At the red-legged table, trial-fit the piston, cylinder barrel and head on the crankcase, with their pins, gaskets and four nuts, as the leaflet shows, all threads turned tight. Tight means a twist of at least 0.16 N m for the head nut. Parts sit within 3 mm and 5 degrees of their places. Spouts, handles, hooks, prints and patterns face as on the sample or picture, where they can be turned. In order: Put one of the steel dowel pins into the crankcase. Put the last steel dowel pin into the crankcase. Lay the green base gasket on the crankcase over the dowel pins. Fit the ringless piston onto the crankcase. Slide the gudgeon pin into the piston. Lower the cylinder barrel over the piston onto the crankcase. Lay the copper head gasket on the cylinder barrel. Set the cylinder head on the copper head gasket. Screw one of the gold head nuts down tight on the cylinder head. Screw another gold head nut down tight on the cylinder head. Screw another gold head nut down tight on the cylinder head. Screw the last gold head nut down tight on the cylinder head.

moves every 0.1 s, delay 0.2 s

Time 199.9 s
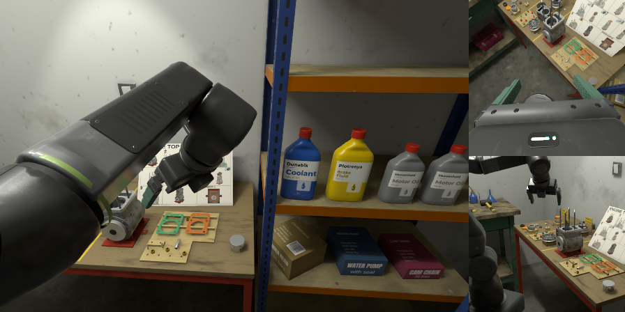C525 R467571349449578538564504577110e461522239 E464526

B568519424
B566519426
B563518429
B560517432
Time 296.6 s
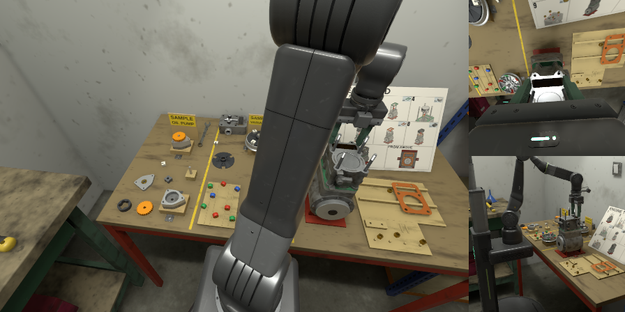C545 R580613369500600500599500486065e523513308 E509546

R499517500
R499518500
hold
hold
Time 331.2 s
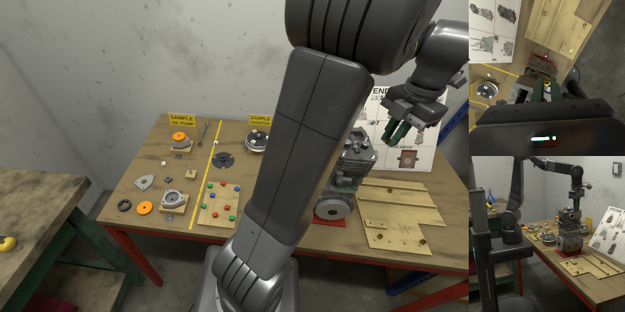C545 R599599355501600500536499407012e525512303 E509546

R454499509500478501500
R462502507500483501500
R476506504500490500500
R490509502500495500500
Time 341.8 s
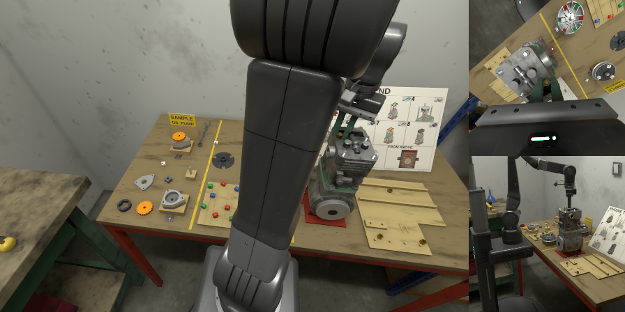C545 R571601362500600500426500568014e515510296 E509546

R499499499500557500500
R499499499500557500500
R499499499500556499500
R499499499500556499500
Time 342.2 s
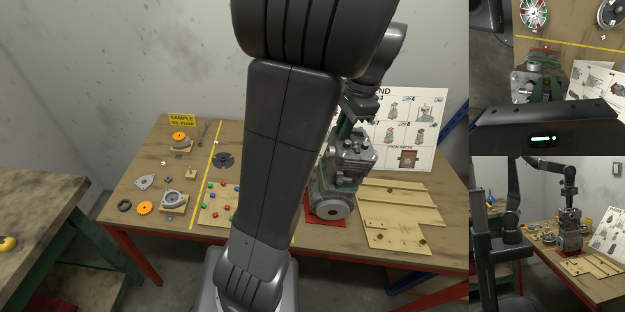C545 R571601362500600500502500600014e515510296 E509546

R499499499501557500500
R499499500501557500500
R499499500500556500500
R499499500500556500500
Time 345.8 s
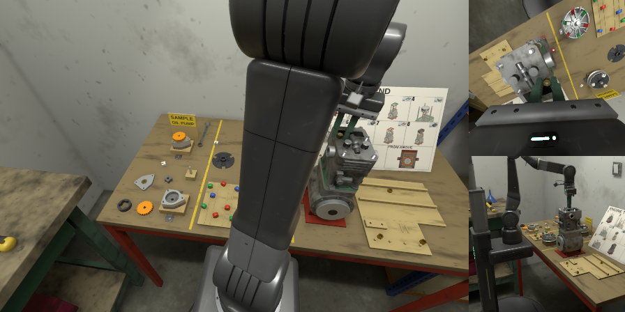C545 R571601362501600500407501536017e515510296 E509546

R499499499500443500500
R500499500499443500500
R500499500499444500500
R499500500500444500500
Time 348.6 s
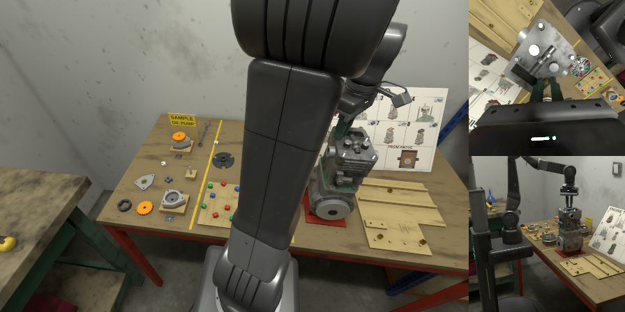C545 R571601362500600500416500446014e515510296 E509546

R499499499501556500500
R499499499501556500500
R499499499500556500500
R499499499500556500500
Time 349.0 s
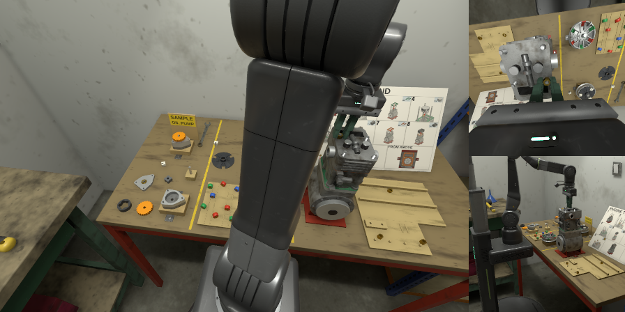C545 R571601362500600500404500527014e515510296 E509546

R499499499500555500500
R499499499500551500500
R499499499500532500500
R499499499500512500500
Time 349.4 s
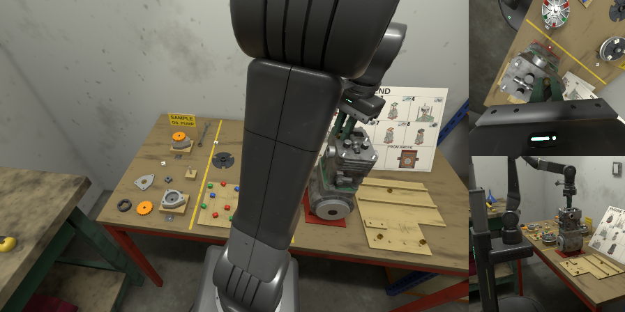C545 R571601362501600500454500589014e515510296 E509546

hold
hold
R499499499500517500500
R499499499500536500500
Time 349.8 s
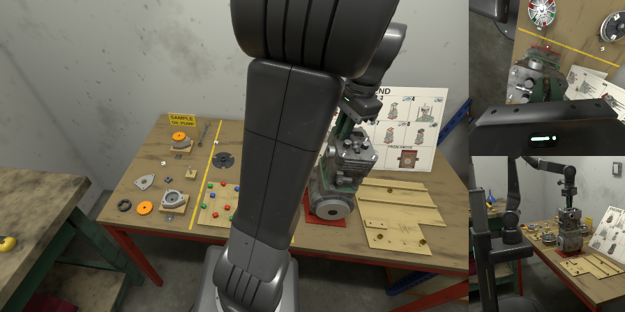C545 R571601362501600500473500596014e515510296 E509546

R499499499500542500500
R499499499501539500500
R499499499501525500500
R499499499500509500500
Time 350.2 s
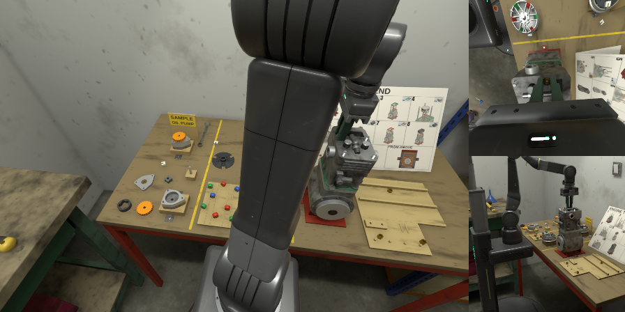C545 R571601362500600499514501599014e515510296 E509546

hold
hold
R499499499500518500500
R499499499500536500500
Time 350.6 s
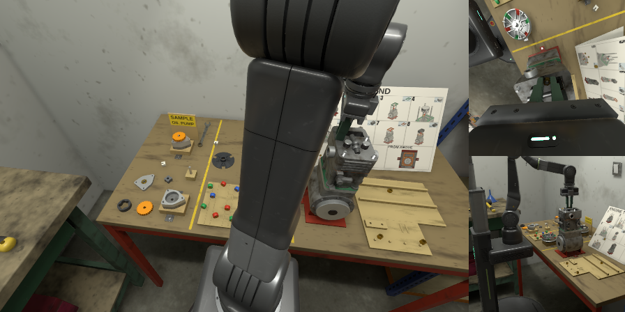C545 R571601362500600500536500593014e515510296 E509546

R499499500500542500500
R499499500500540500500
R499499499500525500500
hold
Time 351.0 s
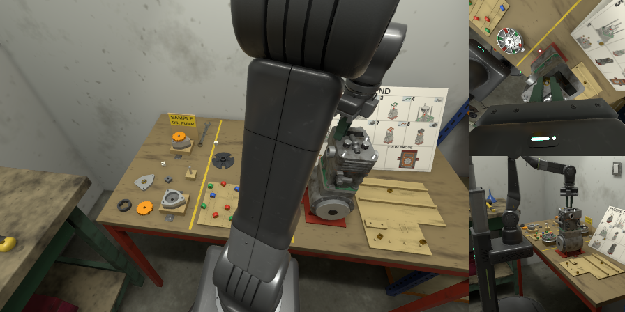C545 R571601362500600500576500565013e515510296 E509546

hold
hold
R499499499500500500500
R499499499500503500500
R499499499500518500500
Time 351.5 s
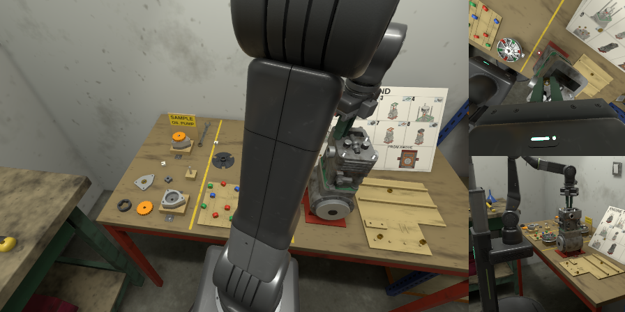C545 R571601362500600500585500553012e515510296 E509546

R499499499500534499500
R499499499500542499500
R499499499500540500500
R499499499500526500500
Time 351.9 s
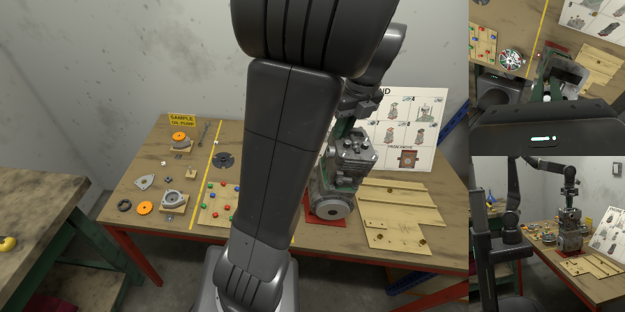C545 R571601362500600500596500530012e515510296 E509546

hold
hold
hold
R499499499500502500510
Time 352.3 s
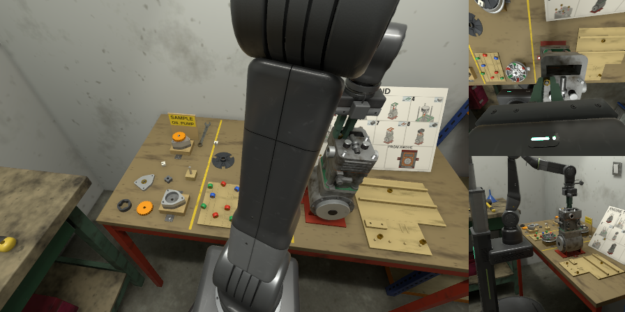C545 R571601362500600500600500493012e515510296 E509546

R499499499500501500506
hold
hold
hold
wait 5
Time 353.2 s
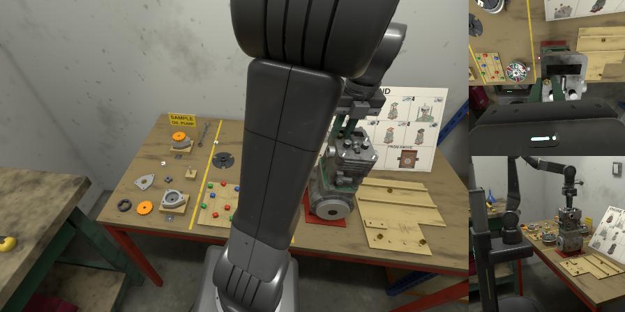C545 R571601362500600500600500492018e515510296 E509546

R500489499
R502481494501498500500
R509484477502489500500
R516492460503480500500
R519497451503475500500
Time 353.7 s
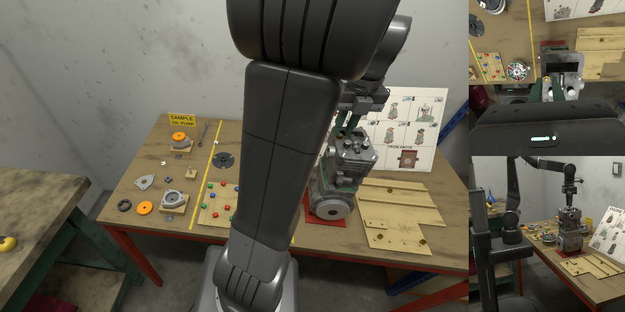C545 R571597361500600500600500493018e514509294 E509546

R520500450503474500500
R522506452503472501500
R523514455503470501500
R524526465503469502500
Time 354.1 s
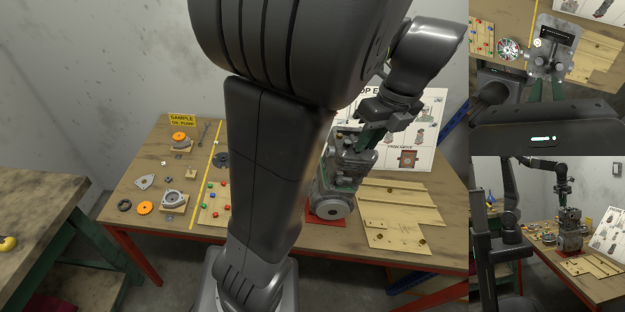C545 R578595345499600504597500522018e509509286 E509546

R525536476502469502500
R525545488502470502500
R523549496502472502500
R521550500501474503500
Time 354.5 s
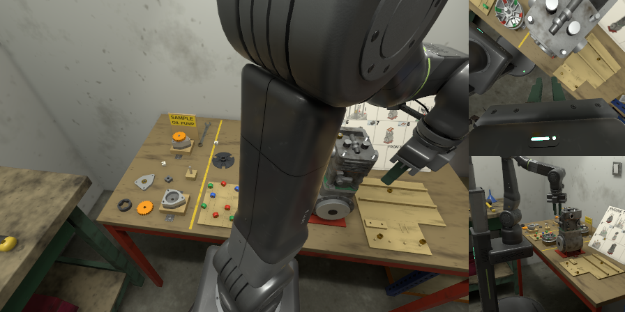C545 R589605327493599508575500567018e515509289 E509546

R520550501501474503500
R520550501501474502500
R520550499501474502500
R520550499501474503500
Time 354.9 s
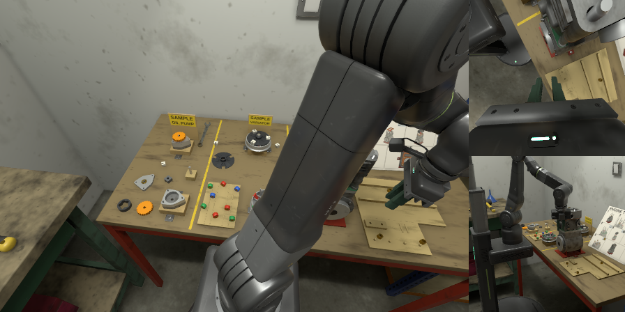C545 R599627326485599507542500591018e536514300 E509546

R520549500501475503500
R519546500500476502500
R517542499500478502500
R513531499500483501500
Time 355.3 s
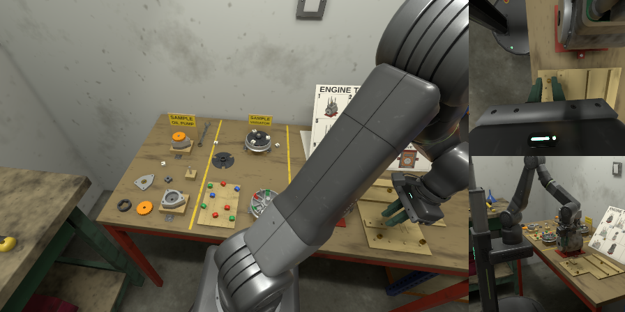C545 R608649326479598501504500600018e558525311 E509546

R508519499500490501500
R503507499500495500500
R500501499
R499499500
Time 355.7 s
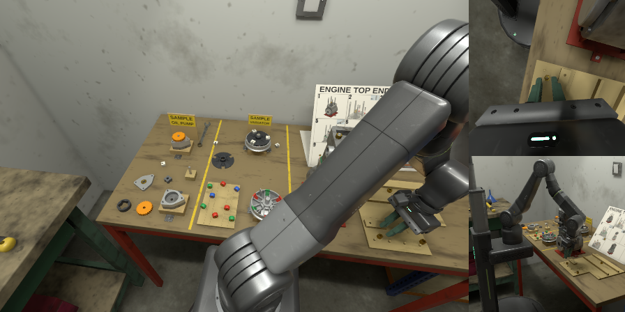C545 R614664325476597495479500598018e570535317 E509546

hold
R499501500
R499506500
R499512500
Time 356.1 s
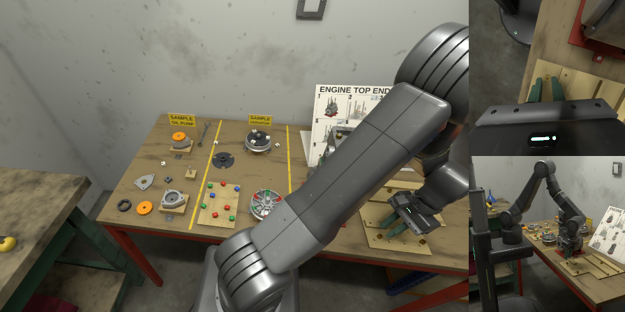C545 R615664325476597495477500597018e571535317 E509546

R499515500
R499514500
R499511500
R498508499
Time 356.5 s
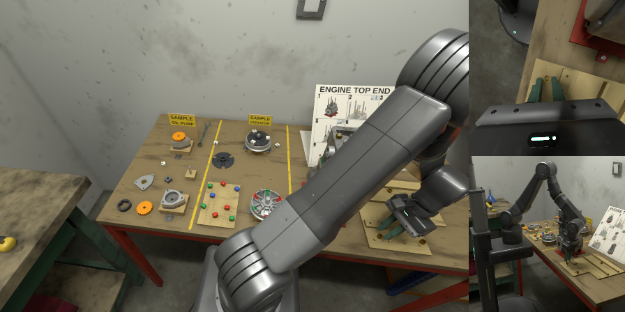C545 R615669326476597495477500597018e573538318 E509546

R499504499
hold
hold
hold
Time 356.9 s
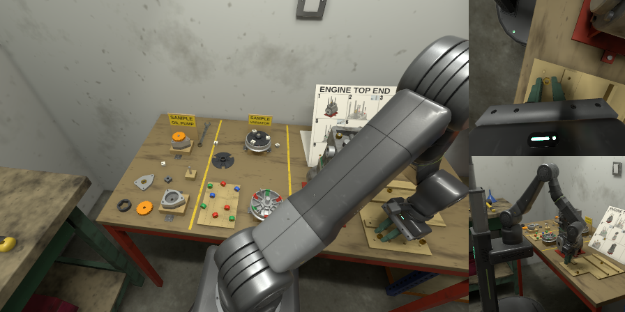C545 R614673325476597495477500597018e575540319 E509546

R499500500500500500482
hold
hold
hold
hold
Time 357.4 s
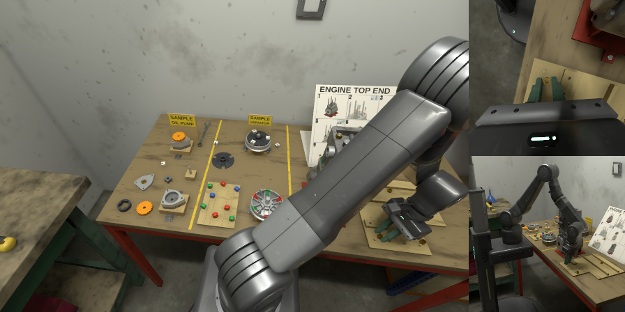C545 R614673326476597495477500597018e575540320 E509546

hold
R499494499
R499485500500499500500
R498475501500493500500
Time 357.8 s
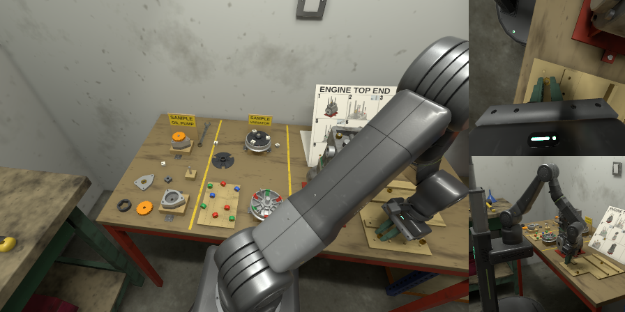C545 R614673326476597495477500597013e575540320 E509546

R497466504500483500500
R496460506500476500500
R495458507500472500500
R495458507500470500500
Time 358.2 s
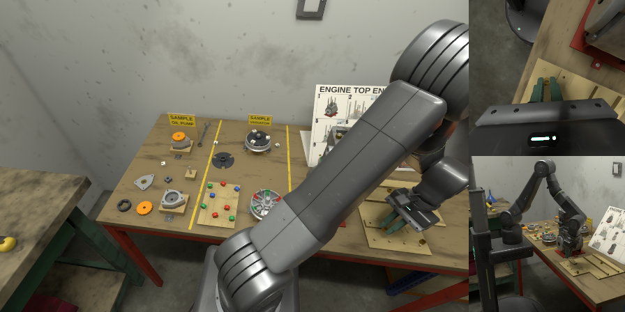C545 R614661327478597491461500592012e569535318 E509546

R496458507500469500500
R496458507500469500500
R496458507500470500500
R496458507500470500500
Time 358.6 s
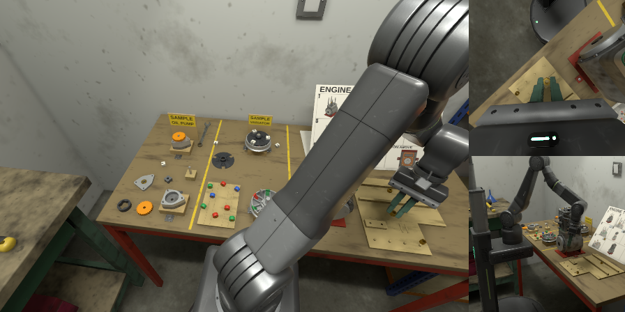C545 R612643330484597482424500565012e557526316 E509546

R496458508500470500500
R496458508499469500500
R497458508499469500500
R497458509500470500500
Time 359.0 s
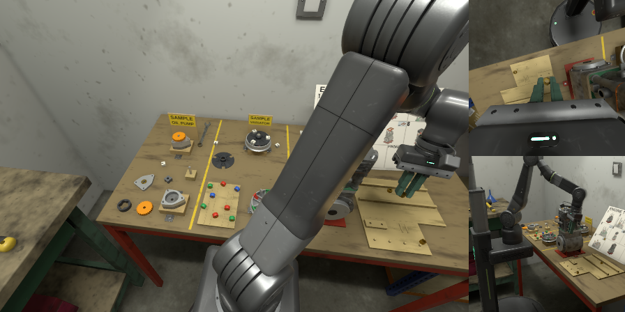C545 R611624334494597477403500525012e545520313 E509546

R496458509500470500500
R494460508500470500500
R491463508500469500500
R486469508500469500500
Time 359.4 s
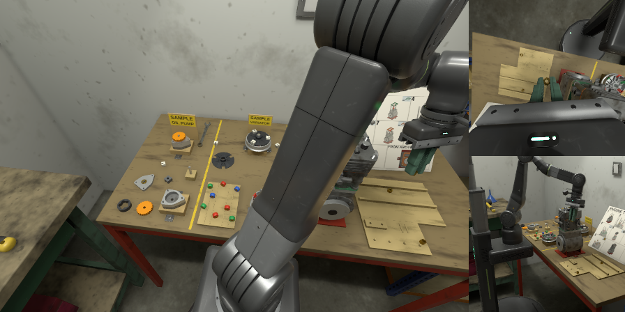C545 R610608337504597476401500484012e535515308 E509546

R479477507500470500500
R471485506500470500500
R465492506500469500500
R462497505500471501500
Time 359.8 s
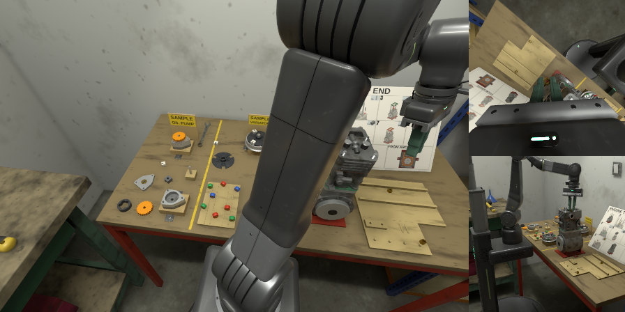C545 R603594341515597481422500437012e524511301 E509546

R463501505500474501500
R472504503501480500500
R485508501501489500500
R495508501
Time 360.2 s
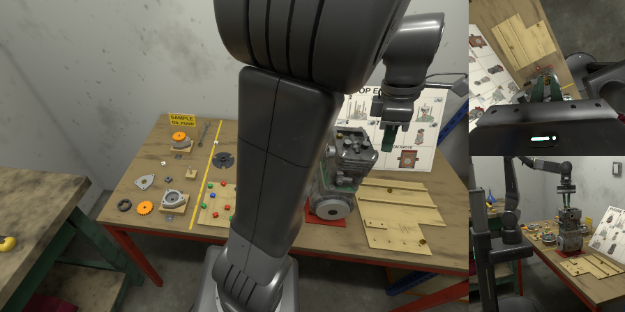C545 R590593343521597487451499413012e513509291 E509546

hold
hold
hold
R500502499
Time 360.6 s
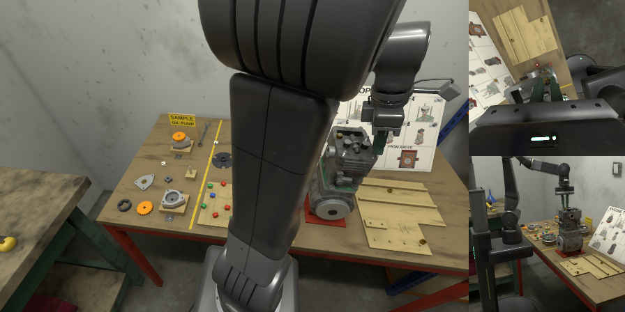C545 R586596344522597490460500408012e511509288 E509546

R500504499
R500504500
R500503500
R500502500
R500501499
